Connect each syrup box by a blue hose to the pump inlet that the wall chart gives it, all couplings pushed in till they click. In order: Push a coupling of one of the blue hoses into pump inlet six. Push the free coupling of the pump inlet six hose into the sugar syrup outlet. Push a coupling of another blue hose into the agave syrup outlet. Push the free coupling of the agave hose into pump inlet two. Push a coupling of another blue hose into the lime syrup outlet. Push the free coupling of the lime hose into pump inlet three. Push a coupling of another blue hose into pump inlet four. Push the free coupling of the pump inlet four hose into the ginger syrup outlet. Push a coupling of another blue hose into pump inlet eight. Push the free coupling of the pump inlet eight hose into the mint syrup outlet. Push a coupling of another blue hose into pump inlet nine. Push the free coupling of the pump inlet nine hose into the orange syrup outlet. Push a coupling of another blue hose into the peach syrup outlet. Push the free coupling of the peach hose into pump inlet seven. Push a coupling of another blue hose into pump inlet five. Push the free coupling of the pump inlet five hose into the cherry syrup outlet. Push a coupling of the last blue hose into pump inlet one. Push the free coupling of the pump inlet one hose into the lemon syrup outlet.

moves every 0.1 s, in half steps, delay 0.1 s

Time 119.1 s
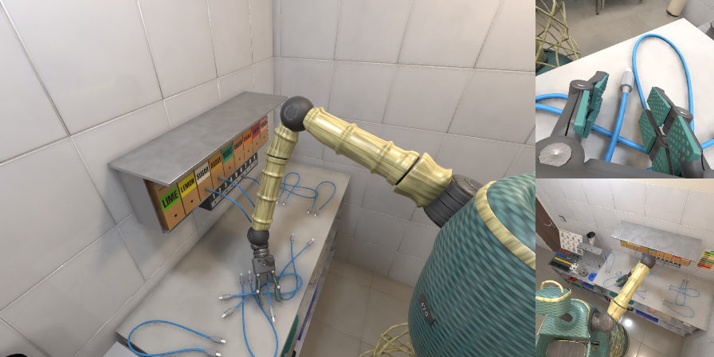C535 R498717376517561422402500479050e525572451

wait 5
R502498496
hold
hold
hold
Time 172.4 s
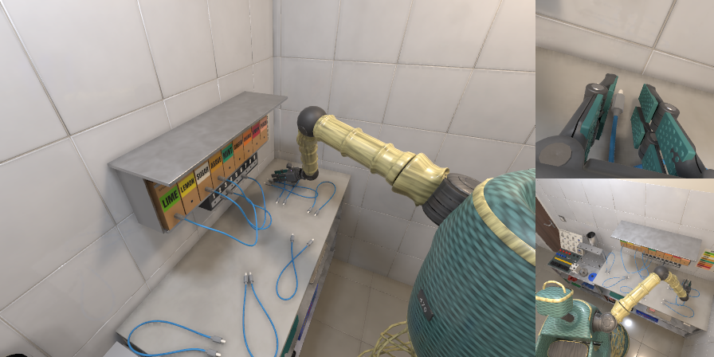C535 R510712565419538545548500587029e541588472

hold
hold
hold
R501500498
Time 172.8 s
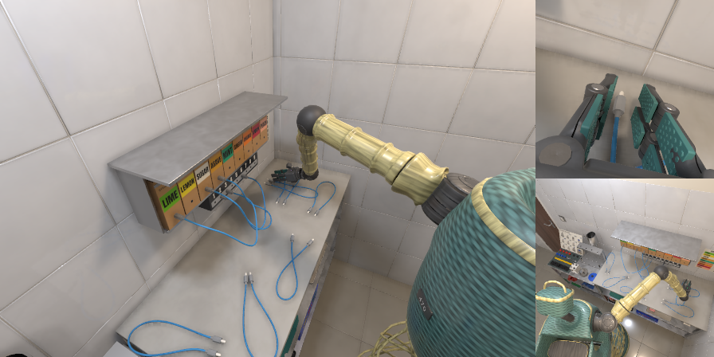C535 R510711565419538545548500588029e541587472

hold
R502502501
hold
hold
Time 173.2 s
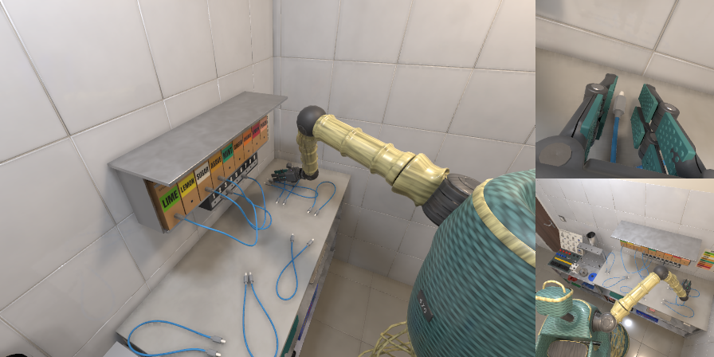C535 R510711565419538545548500588029e542588472

R500502500
R497508503
R490516507e510520511
R484524510
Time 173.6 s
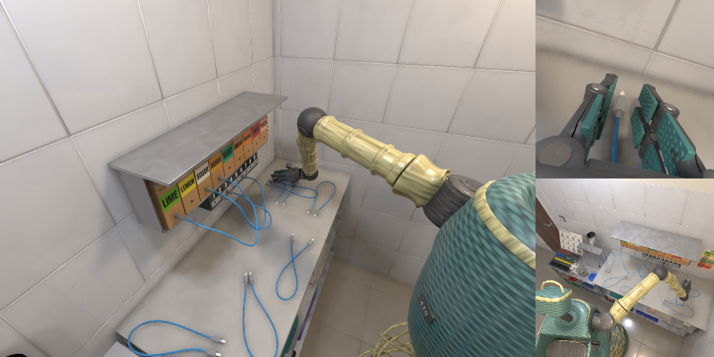C535 R509712565419538545548500588029e543590474

R483526514
R482524510
R487516505
R493508501
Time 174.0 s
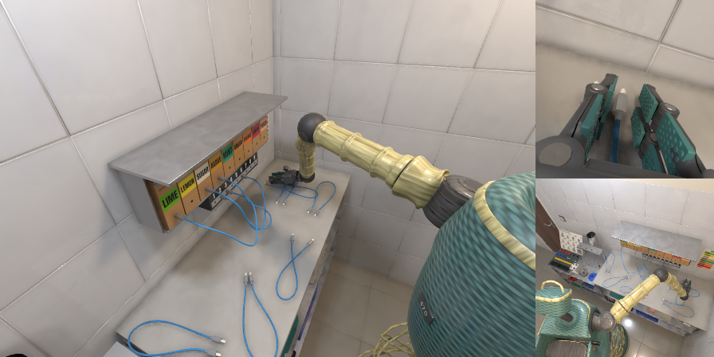C535 R506718568419538545548500588030e543595474

R495502497500502500500
hold
R496502498500500500500
hold
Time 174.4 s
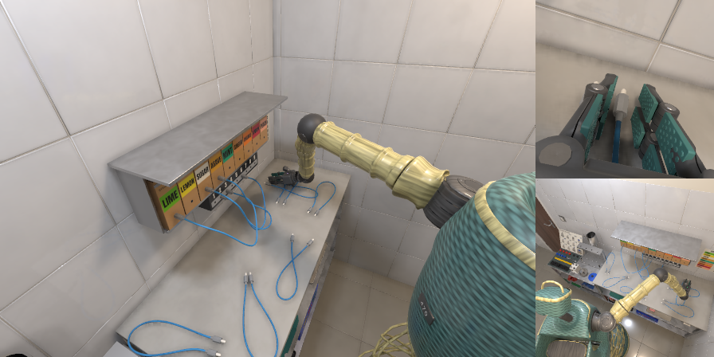C535 R505718567419538545549500587029e543596474

R502502501500500500471
hold
hold
hold
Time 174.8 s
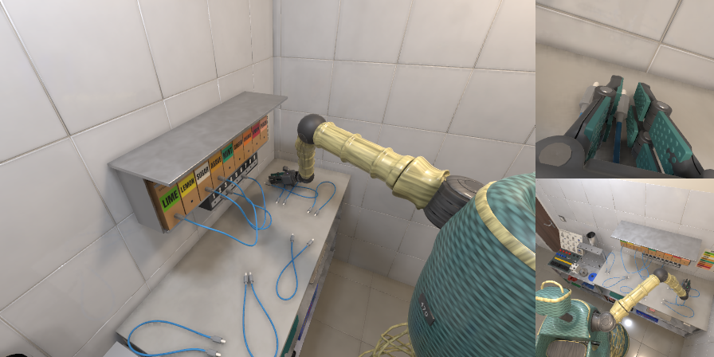C535 R505718568419537545549500587016e543597474

hold
hold
R507496503
R520486514
R540464527499500502500
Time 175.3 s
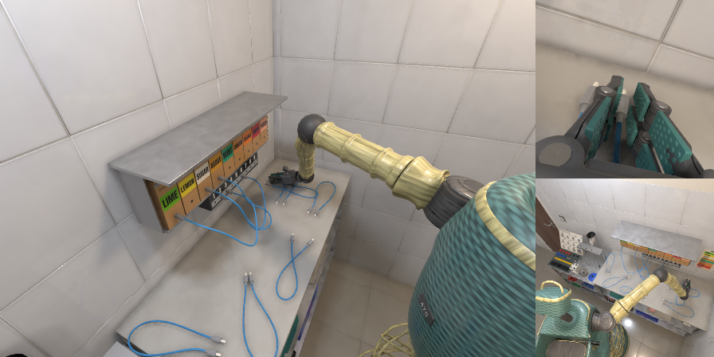C535 R506717569419538545549500587016e543596475

R567436542e536462523
R585412541498500504500e543440522
R587398527500500504500e537432515
R575392495503500503500e520420496
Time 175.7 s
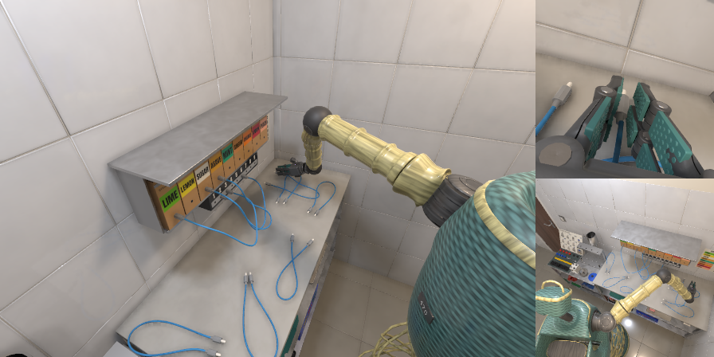C535 R521703577419537545549502587016e551584479

R557386453e500410476
R532390416505500503500e482412459
R505400383507500503500e473420448
R480416361e469432444
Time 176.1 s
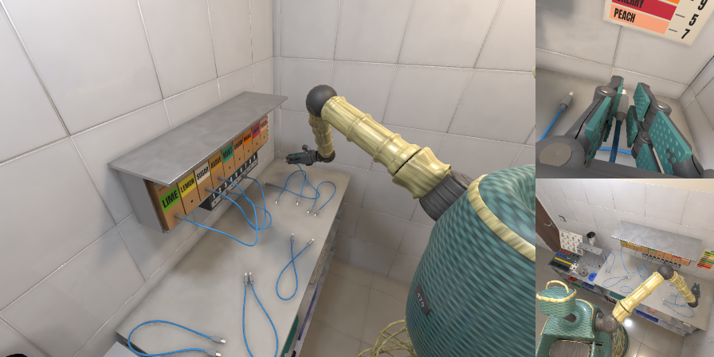C535 R532683569418535546549501587016e546560467

R463430351e469446444
R449442351504498502500e471464449
R442454354e473478454
R435466360500496500500e472484456
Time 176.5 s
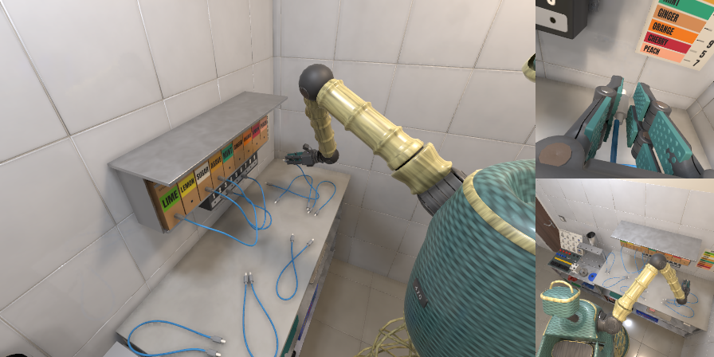C535 R527671545418533547550500587016e539546452

R430476369498494499500e475488460
R426482378496494498500e477490459
R423490390e478492457
R418498401494496499500e475490449
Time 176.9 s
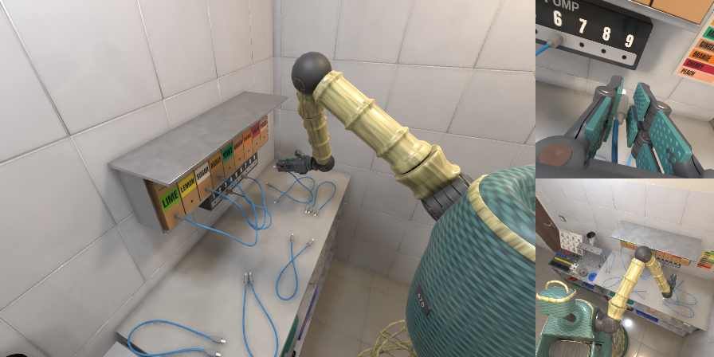C535 R511662511417534545548500588016e530535429

R414504414494496499500e474488437
R410512428495496497500e472486423
R401510424497496497500e470490416
R402500417e453510392
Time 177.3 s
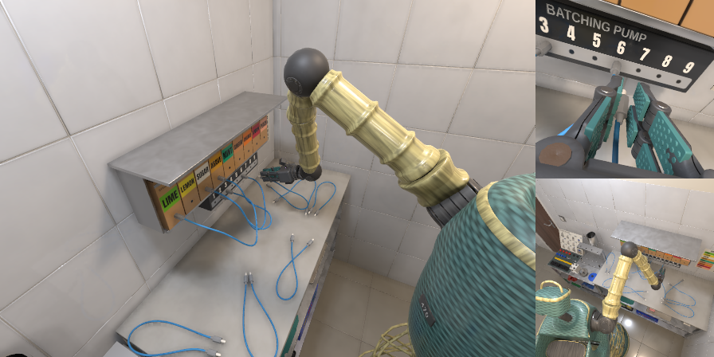C535 R491663492417536542546502589016e524533413

R409498425501498498500e444528386
R426502442503498499500e462528425
R451504467503498499500
R477504494
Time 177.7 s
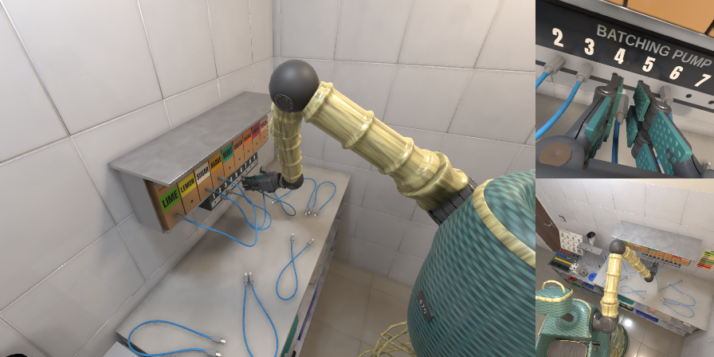C535 R473663477417537541544500590016e515537395

R495508511
R501504507
hold
hold
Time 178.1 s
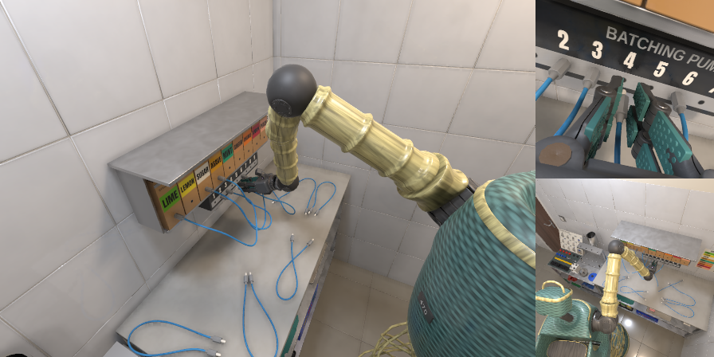C535 R471664479416537540544501590016e515538395

hold
R503500503
hold
hold
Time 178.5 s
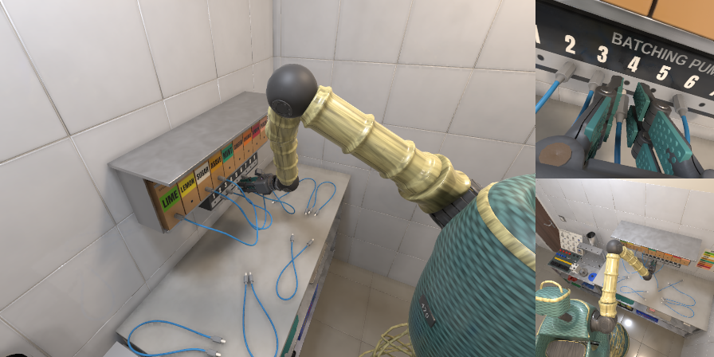C535 R471664478416537541544500590016e515538395

hold
hold
hold
hold
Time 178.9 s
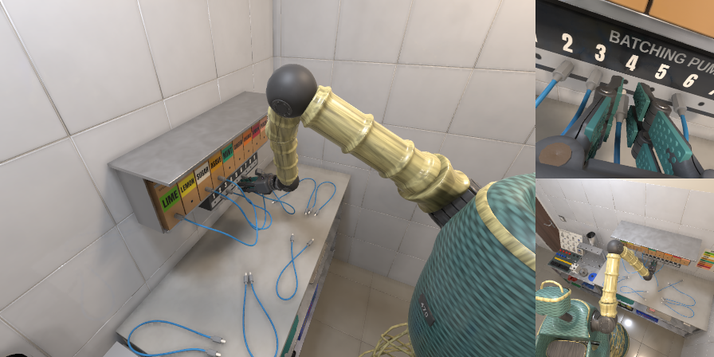C535 R471663477416537541544500590016e515538395

R490500508
R480498511
R479498508
R481500507
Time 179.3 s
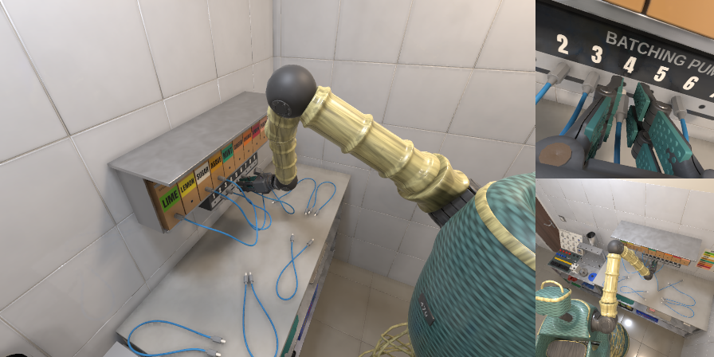C535 R468663479416537540544501590016e514538395

R483500508
R486500507e500500504
R491500505e500498504
R496500505500502500500
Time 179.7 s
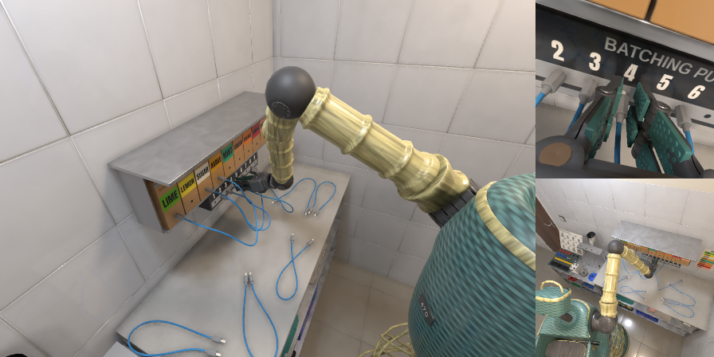C535 R465664480416537540543501590016e514539396

hold
hold
R484500510502502501500
R474500514504502502500
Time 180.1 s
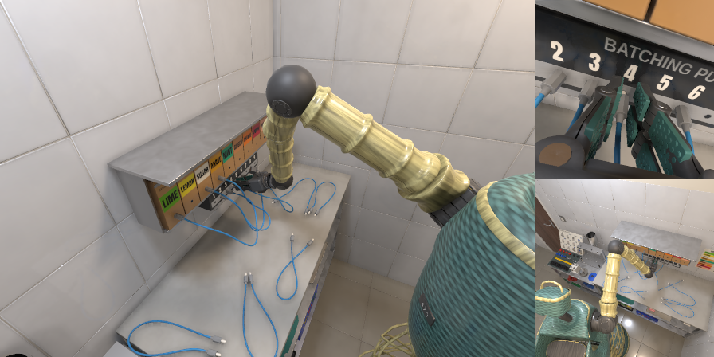C535 R465664480416538540543501590016e514539396

R470500517
R467500518
R467500520
R467502520
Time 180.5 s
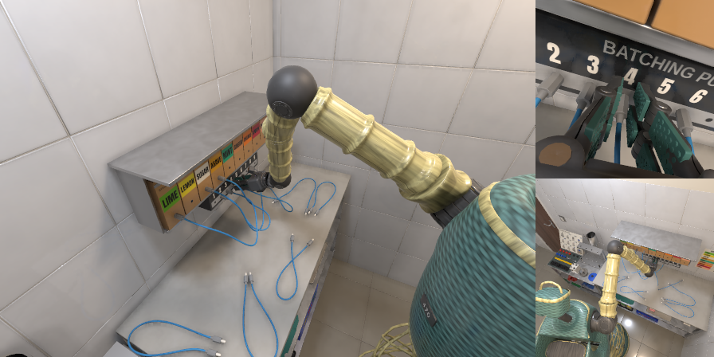C535 R464663481417540540544500590016e514539395

R467502520
R473500516
R482500511e496510505
R492500507e497508505
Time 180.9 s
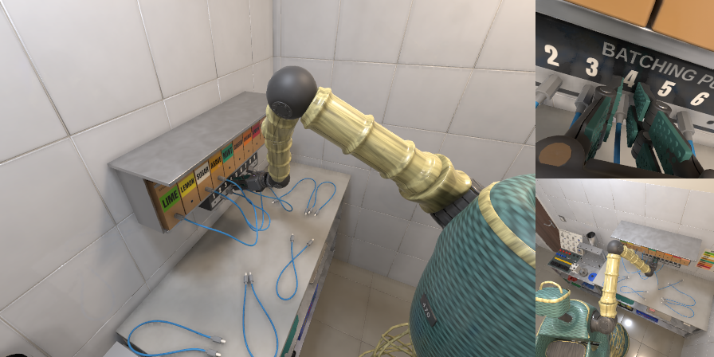C535 R463663481417540540544500590016e514539395

R498500504
R501500503
R502500501
hold
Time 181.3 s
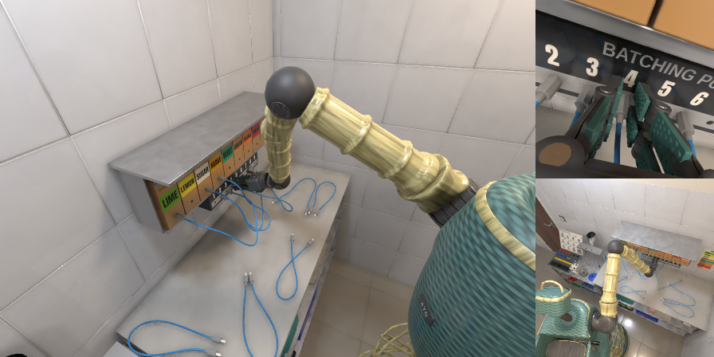C535 R463664481417537541544500590016e514539395

hold
R501500503501500503526
hold
hold
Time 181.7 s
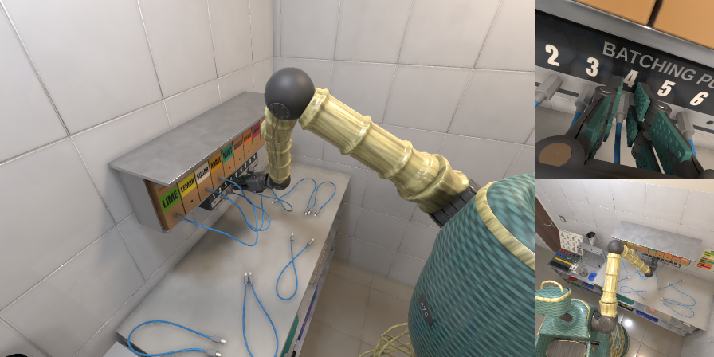C535 R463664482416536541544500590024e514540396

R501500498500500500500
hold
hold
R506496496
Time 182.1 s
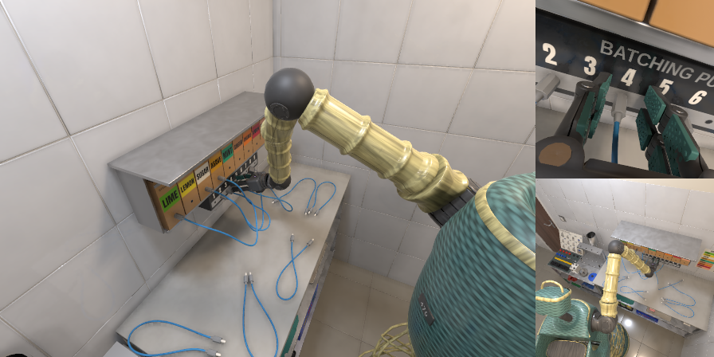C535 R463664482416536541544500590042e514540396

R517492492
R533486485
R549480474e514474489
R566480491502506501500e514476498
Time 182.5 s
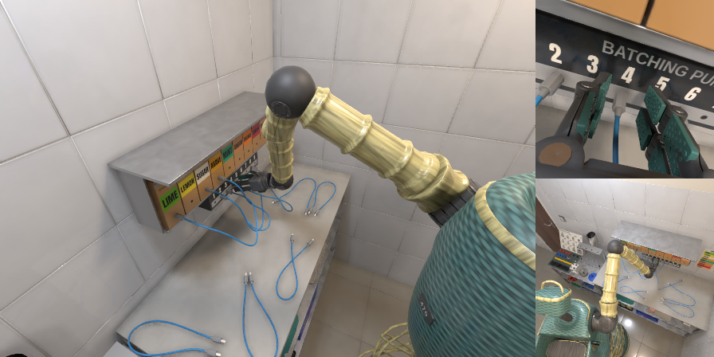C535 R468662479416536541544500590043e516536394

R580486528505518503500e507492510
R584500565506530505500e496514522
R579516591507542510500e471548511
R571524605505550509500e456570495
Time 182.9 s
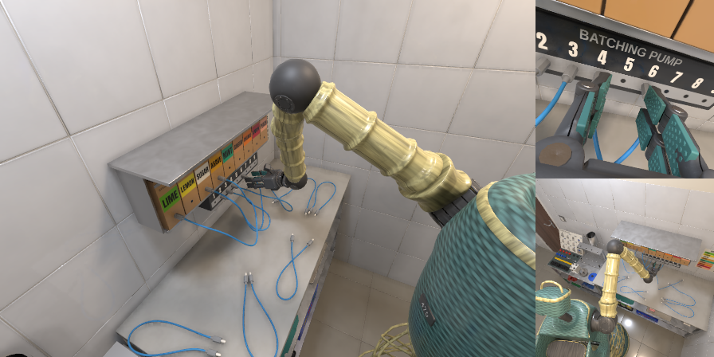C535 R485660488423532556558499581042e514539397

R560526609504554506500e465564504
R555532609501556503500e477552520
R555546609496556498500e480552528
R542566601493554497500e474566523
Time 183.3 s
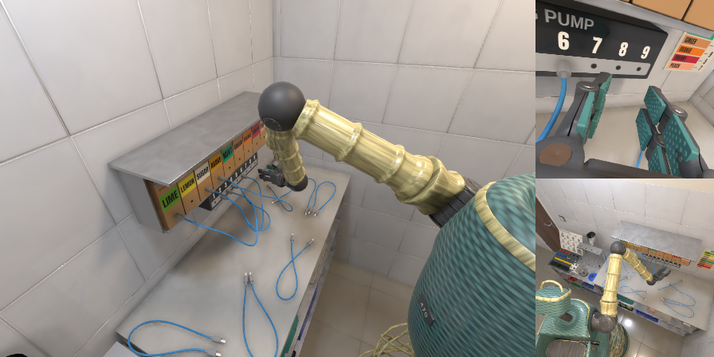C535 R499667511449529581585500553042e509551401

R524588582491550496500e466590513
R503596556491540496500e454616481
R486590535495528497500e452626460
R478572519496516498500e467602472
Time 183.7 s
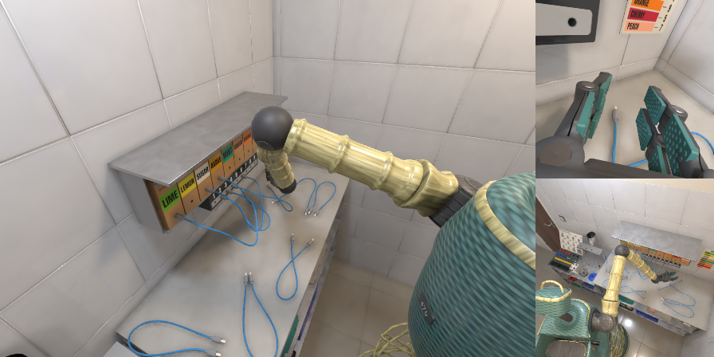C535 R503685528478536591597500523042e500574400

R482548510
R489524504
R496510500
hold
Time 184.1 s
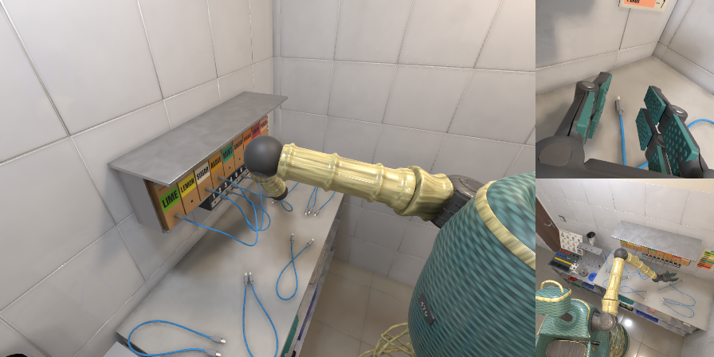C535 R500694530483537591598500519043e498583399

hold
hold
hold
hold
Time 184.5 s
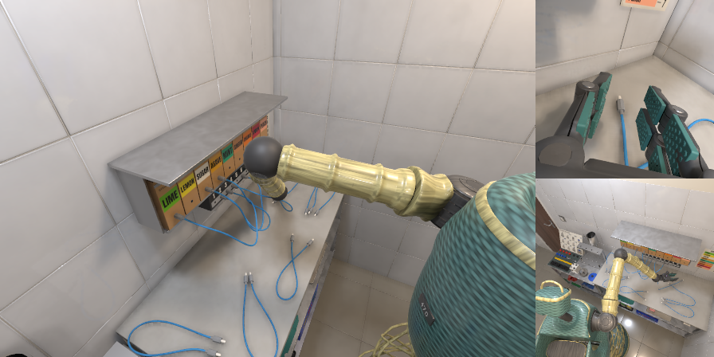C535 R500694530483537591598500519042e498583399

R500500500
hold
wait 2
R499520517500494500487
R499544537500488500500
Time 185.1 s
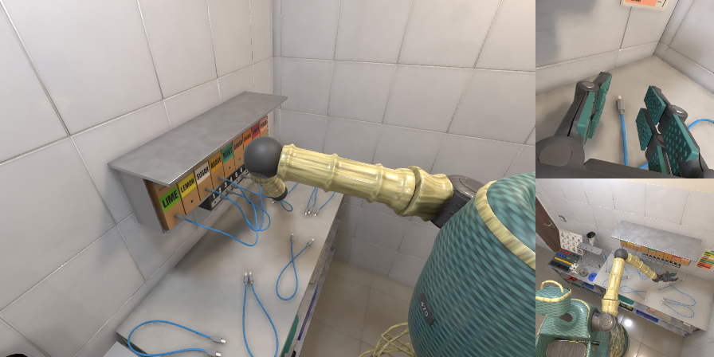C535 R499695530482537591598500519042e498584401

R504562554499480502500
R507568562499474502500e528542607
R507564561500476500500e530548602
R503556552500480500500
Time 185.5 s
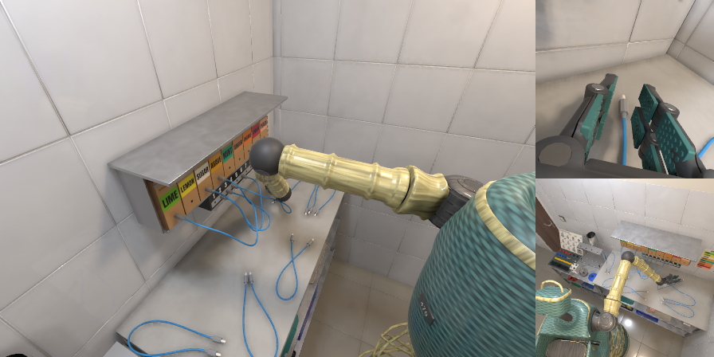C535 R500708543469537588594500533029e503594420

R499544537500486500500
R496532522
R498514510
R499502502
